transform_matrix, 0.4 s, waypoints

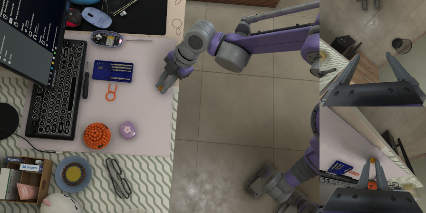R 187 -645 20, 51 -9 -85, 17 99 0, 15. L 489 -12 227, 0 0 -100, 0 100 0, 80. Camera 452 -414 1054, -20 -18 -96, -69 73 1
right matrix: -0.840 0.171 0.515 0.187 0.146 0.985 -0.090 -0.645 -0.523 -0.001 -0.853 0.020; gripper: 0.015
left matrix: -1.000 0.000 0.000 0.489 0.000 1.000 0.000 -0.012 0.000 0.000 -1.000 0.227; gripper: 0.080

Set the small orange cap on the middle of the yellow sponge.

right matrix: -0.840 0.172 0.515 0.190 0.146 0.985 -0.092 -0.643 -0.523 -0.002 -0.852 0.036; gripper: 0.011
